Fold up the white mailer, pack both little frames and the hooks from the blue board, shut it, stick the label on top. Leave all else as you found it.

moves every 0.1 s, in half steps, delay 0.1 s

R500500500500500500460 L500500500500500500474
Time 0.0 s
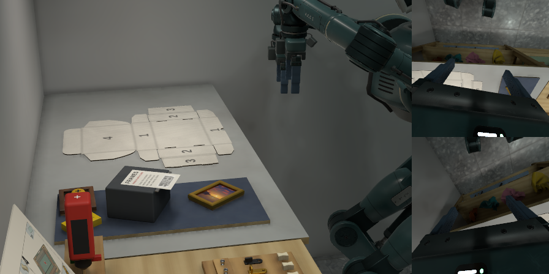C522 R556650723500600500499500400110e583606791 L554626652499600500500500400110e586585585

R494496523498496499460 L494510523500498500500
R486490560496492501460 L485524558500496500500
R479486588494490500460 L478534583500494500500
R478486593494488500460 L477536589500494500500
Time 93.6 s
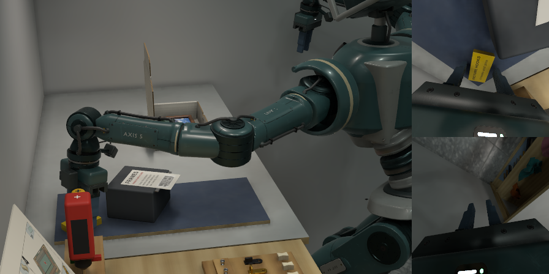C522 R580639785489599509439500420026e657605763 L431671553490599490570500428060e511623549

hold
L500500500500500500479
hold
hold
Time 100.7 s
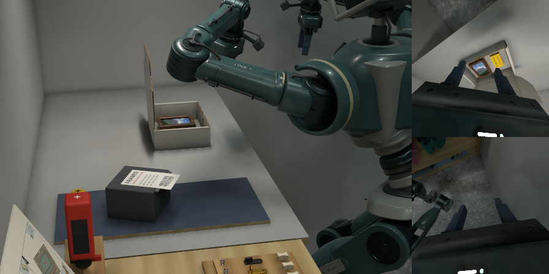C522 R580639784488599508496491600064e657602763 L507634685478597514446500416064e488597611

B503493527
B504490538
B506488548
B507485557
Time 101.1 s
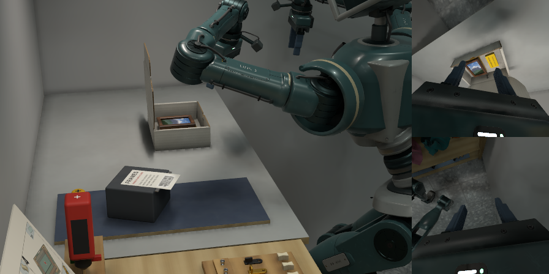C522 R571639785488599508488491599064e649602769 L504634680477597513453500412064e491597605

B508483564
B509482571
B510481576
B511480579
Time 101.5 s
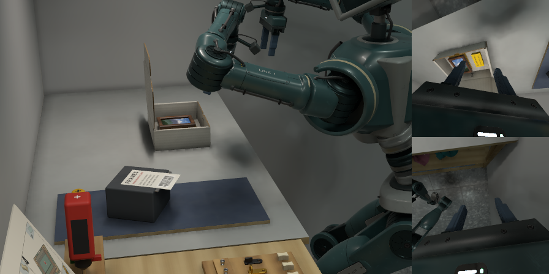C522 R547639782487599505470491595064e626602781 L501633667475597508470500405064e502597591

B510480578
B510480578
B510481575
B510482573
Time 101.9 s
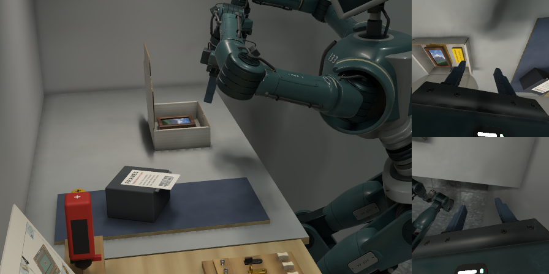C522 R517639772486599502448491585064e595602790 L500634650474597502493500400064e519597576

B509484566
B507485560
B506487552
B505489542
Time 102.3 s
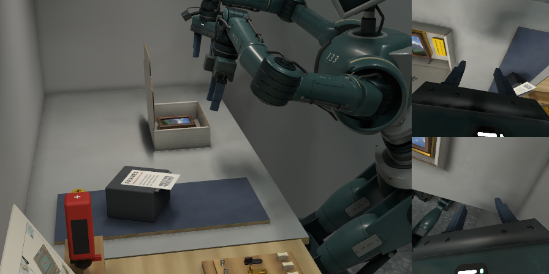C522 R494639758486599499432491573064e567602792 L502634635474597497514500401064e536597566

B504492532
B502495521
B501498509
hold
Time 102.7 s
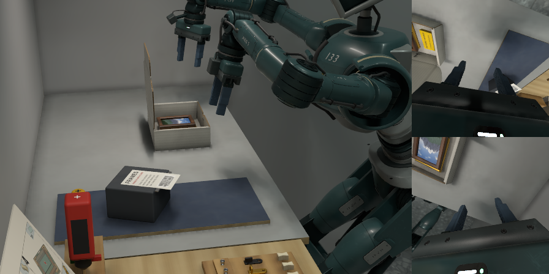C522 R484639750486599497425491566064e553602790 L504634628475597494524500403064e545597563

hold
hold
hold
R489480470493504504500 L476486535501516504500
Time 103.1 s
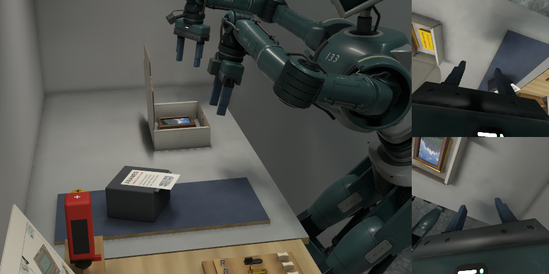C522 R484639749486599497425491565064e552602790 L504634628475597494524500403064e545597563

R478460443484506506500 L453472570502530507500
R473452431481506508500 L445468585502536507500
R471452430481508508500 L445468585502536509500
R466454431481508508500 L443468584501538511500
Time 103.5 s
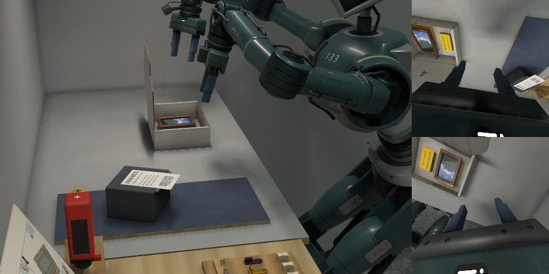C522 R479630738481597488428495569064e548600786 L495628642470595501503502400064e539595572

R457460437481508508500 L438470579502538509500e471488563
R441472449483506508500 L423476558504536509500e476494554
R429482463486504507500 L408482534504532509500e478508544
R424492476491504504500 L405492508502528507500e483514533
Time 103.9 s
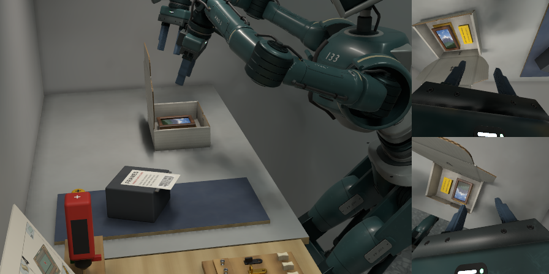C522 R468623726475594477432500574064e541597779 L480622657466593511475502403064e532593586

R427500485493504504500 L413498492500522506500e487512526
R451502491 L441500489501512504500
R476500496497500503500 L471502492501506502500
R492498500 L490500497
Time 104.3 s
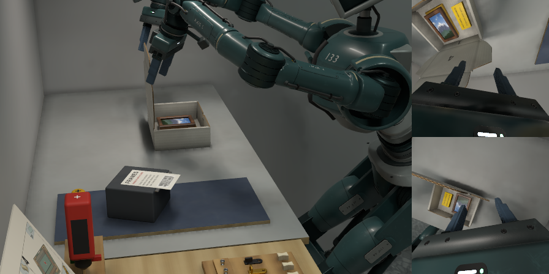C522 R455622722472592473434502575064e533597768 L464621656465592517462502408064e529596592

hold
hold
hold
R495516495 L496516499
R488534491500500500488 L492532500500500500488
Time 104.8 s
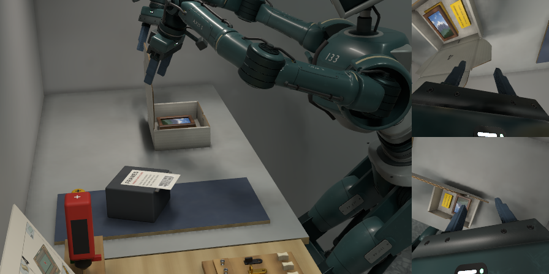C522 R454622723472592472434502575064e533597768 L464621656465592517462502408064e529596592

R483542487 L487540501
R485536488500500500481 L489534501500500500476
R494522492 L498522501
R502508499500500500483 L504508501499500502481
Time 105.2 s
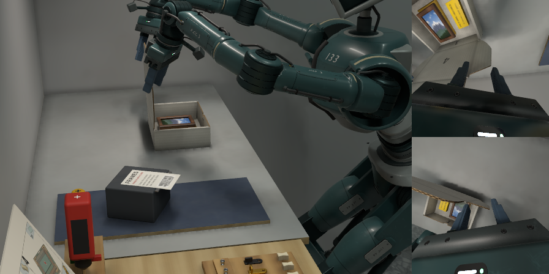C522 R451630720472592472434502575044e532600767 L462628656465592517462502408046e528600592

R510502501502500501500 L510500503
R516502502502500501481 L515498506498500499481
R519502497502500501500 L520498509498500499500
R522502495502502501490 L521500514498500501487
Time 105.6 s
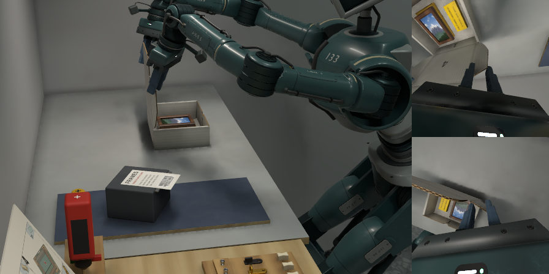C522 R453631720471592473433501574021e532600769 L464630656464592516462501408021e528600591

R521500491502502501492 L517500515498500501500
R519500491502500501494 L512498516498498499495
L510498511
R502500499 L503498503
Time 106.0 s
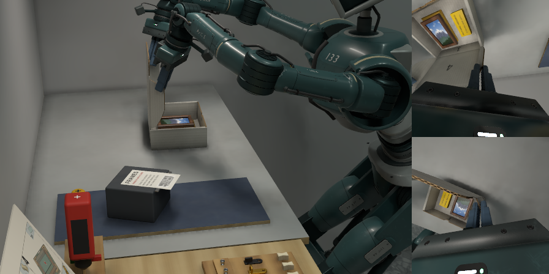C522 R458631719471592475434499575005e534600771 L468630659464592514462499408004e528599592

hold
hold
hold
hold
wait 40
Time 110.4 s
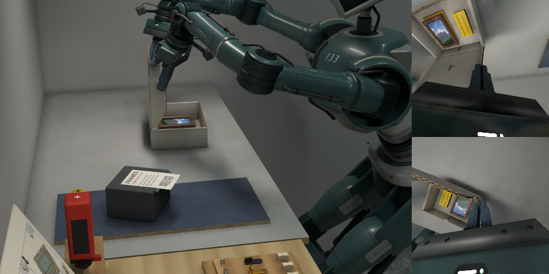C522 R458631719471592475433499575005e534600772 L468630660464592514462499407003e528599592

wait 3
R502500499499504502500e503492503 L501500502499496502500
R509504496501524504500 L507504506499478504500
R518508494500546506500 L513506512499456504500e501480519
R526510494496556507500 L521508516500444508500
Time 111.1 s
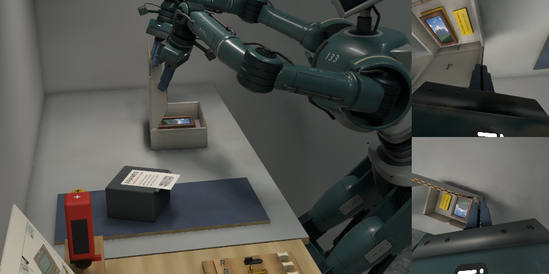C522 R459631718466592479443497582004e536599773 L469630660461592509472498404003e528599592

R531514494493560511500 L527512515501440513500
R535518495488558513495 L531516514506442518500
R538522496483554518500 L535520515509446521500
R541528502484536521500 L540526515508464525500
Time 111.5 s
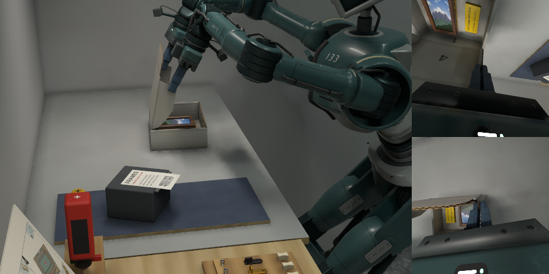C522 R466633717451587491482500598003e540597777 L475632664450586493515500401004e528594598

R541536509488518524500 L541532509504482526500
R543548511489506526500 L542538507501494529500e501498498
R540556513490502529500 L540546506498498532490e499500504
R534562513490500529500 L534548505497500534500
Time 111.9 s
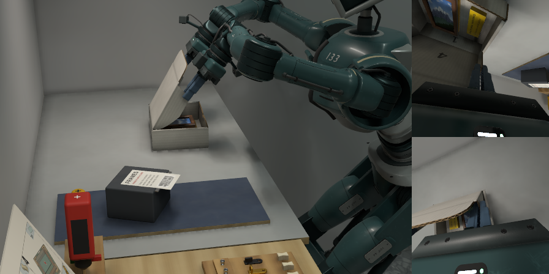C522 R475639717432572490493506600003e548601786 L484639666433573488525507403004e528594598

R526560511491498525500 L524544502496500530500
R512544509495500513500 L513526499498498516500
R500526506 L503510497501496504500
hold
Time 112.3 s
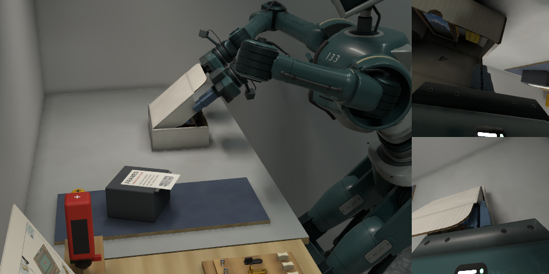C522 R480647718420558487490509599003e554610793 L489647668420559488522509403002e527596602

hold
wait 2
R497512510499500496519
R503508513
R519496515
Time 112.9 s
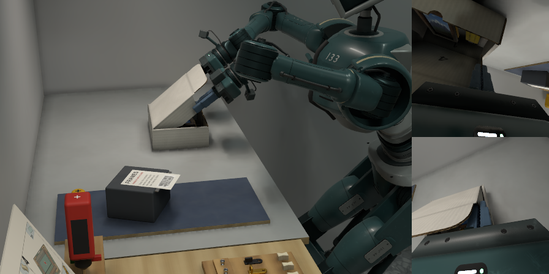C522 R480647718420559487490509599009e555610793 L489647667421560488522510403002e527596602

R532474519499500496523
R518472556502500484500e553490526
R493482591508500471540
R470490577510498461540
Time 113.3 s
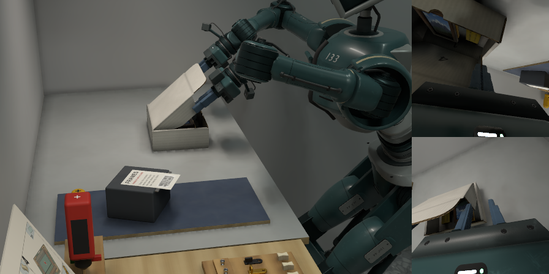C522 R484643727426566487491509599040e562610797 L489647667421560487524510403002e527596601

R455498538510496455535
R444502510511494451500
R438502500511494451500
R438504492511496451500
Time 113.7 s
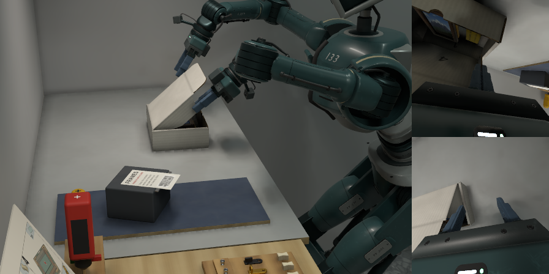C522 R474643735452587491490505599076e557605794 L489647667421561487524510403002e527596601

R442506483510496453500
R452508454510496461500
R461512428508498469500
R474514402507498475500e431490383
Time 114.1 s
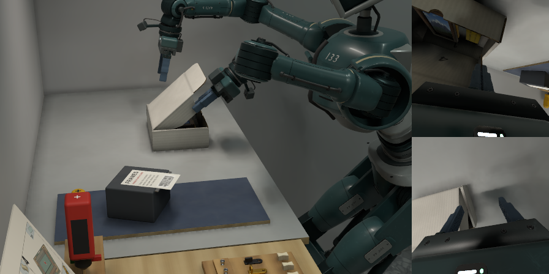C522 R463644728483599496487502599080e537599774 L489647667421561487524510403002e527596601

R486518387505500481500
R494524381504500485500
R498532390503500488500
R501544418502500494500
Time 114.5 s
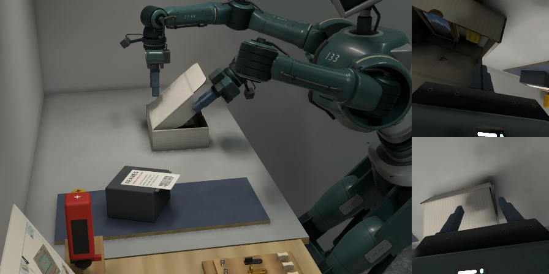C522 R460649704498600499487500599080e524599749 L489647667421560487523510403002e527596602

R503550449501500498500 L500500500500500500519
R503534480 L501498498
R502516494 L505496497
L521484499
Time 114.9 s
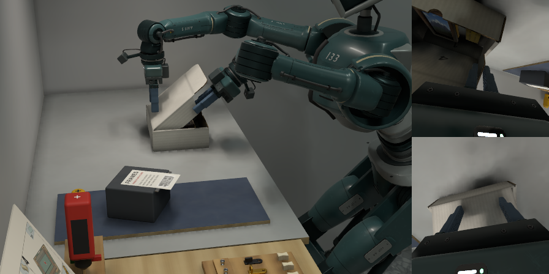C522 R460655695500600501487499599081e521603739 L489647667422561487524510403018e527596601

L536474497500500500479
R504516499 L538478465500502494500
R508518500 L536490435500504485500e526486426
R509522498 L531504444500506477500
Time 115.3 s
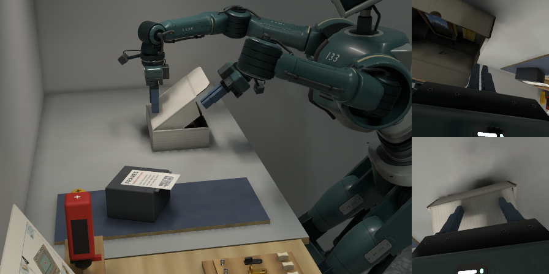C522 R460656695500600501487499599081e521603739 L496642662423563488523509403002e528594598

R508524500 L533514478500508469500
R508526500 L533520500499508465500
R506526500 L532522511499508465500
R504526499 L531522514499510465500
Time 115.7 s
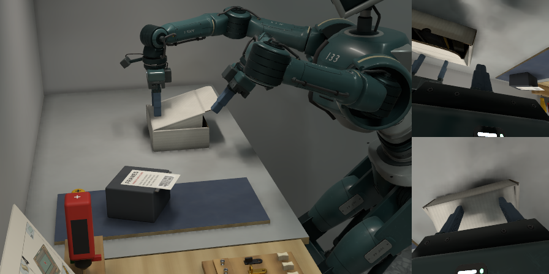C522 R462659695500600501487499599081e521604741 L504645657439579492518504402000e531594587

R504522499 L528520511500508469500
R502518499 L519514507499506479500
L509508504
hold
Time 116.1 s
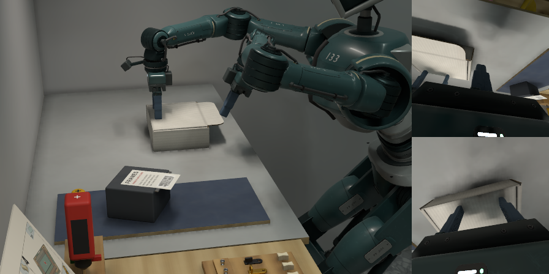C522 R462661695500600500487499599081e521605742 L509649659454589494513500401000e530597588

L500500500501500498500
hold
L498500499
hold
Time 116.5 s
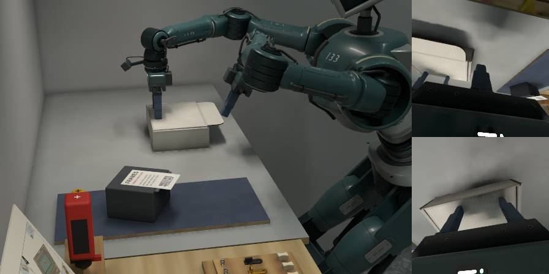C522 R462661695500600500487500599081e521605742 L509649660455589494513500401000e530597588

hold
R502516499 L490506539499498502500
R501516498 L483510580499496504500
L480512598e478496602
L480514592499498504500e485498595
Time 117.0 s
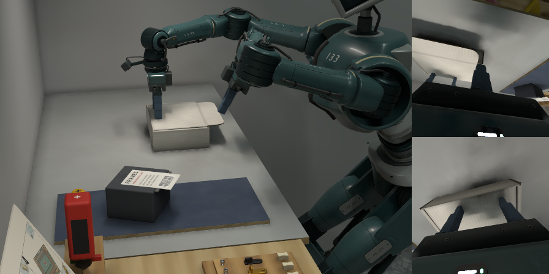C522 R462661695500600500487500599080e521605742 L507650671454588493515500401000e527597597

L483524582498498506500e490508586
L486534569500498506500e493516573
R500518500 L491536541500500506500
L496532514501500504500
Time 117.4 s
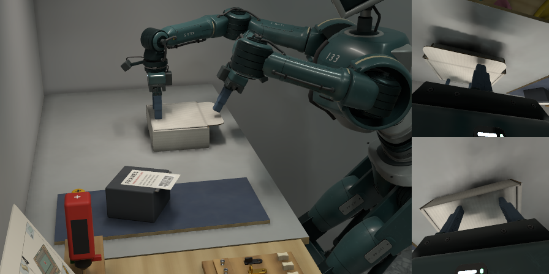C522 R462661695500600501487499599080e521605741 L504656687451587491516500401000e525598616

L500536500501500504500
L502540501499500504500
L506544500
L512546501
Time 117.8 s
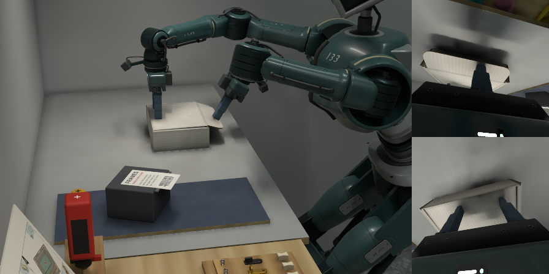C522 R462661695500600500487499599080e521605742 L504662688447584491517500401000e524602619

L510544501
L510542501
L499540498
L488536497
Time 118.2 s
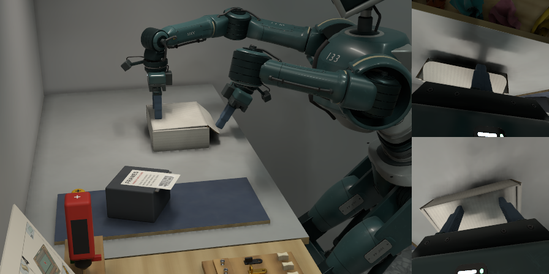C522 R462661695500600500487499599080e521605742 L506669688447584491517500401000e523605621

L486520496501500498500
L496506499
hold
hold
L516478502501500498500e504480501
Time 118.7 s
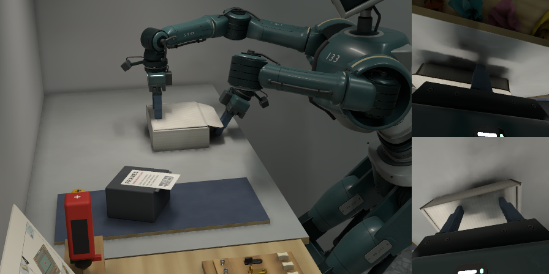C522 R462661695500600500487500599080e521605742 L504673688448585491517500401000e523608621

L532454504502500494500e506468500
L526442505502502492500
L506446502500500492500
L478462496500500492500
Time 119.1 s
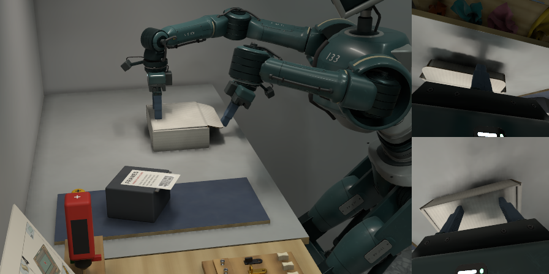C522 R462661695500600500487500599080e521605741 L509665688450586492516500401000e524603620

L458484493502500492500
L469508494502500492500
L490526499502500494500
L502536501499500496500
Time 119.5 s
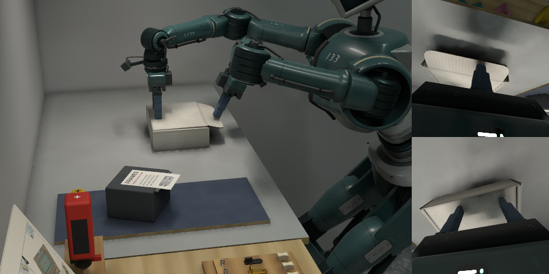C522 R462661695500600501487500599080e521605742 L504661687455589493516500401000e524603617

L506538502500500494500
L510540503
L508544500502500494500
L498542499e497518497
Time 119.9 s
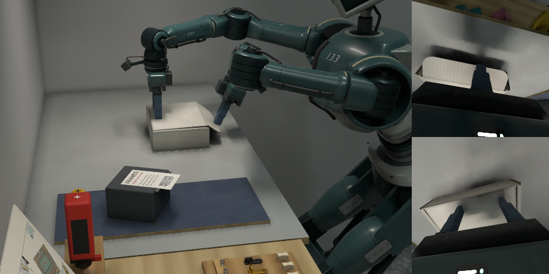C522 R462661695500600500487499599080e521605742 L505666688458590493516500401000e523606618

L488540497e498514501
L488532497
hold
hold
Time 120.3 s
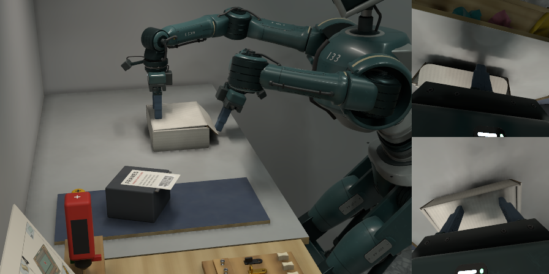C522 R462660695499600500487499599080e521605742 L505672688459591493516500401000e523608618

hold
R500518500 L488500497
R500516500 L485500496
R500514500 L482494497
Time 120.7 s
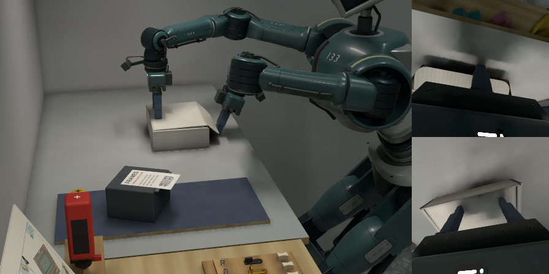C522 R462660695500600500487500599080e521605741 L504673688460591494516500401000e523609617

R502512501 L482484497500500500500
R502508501 L482476499
R504506501 L478470498
R503504503 L480466499
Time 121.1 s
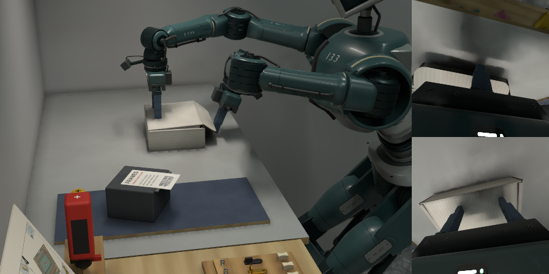C522 R462660695499600500487499599080e521604741 L502671687461592494516500401000e523608617

R503502503 L482462499502500499500
R503500503 L482460497502500494500
R501500502 L480460497502498492500
R501502502 L478468496503498488500
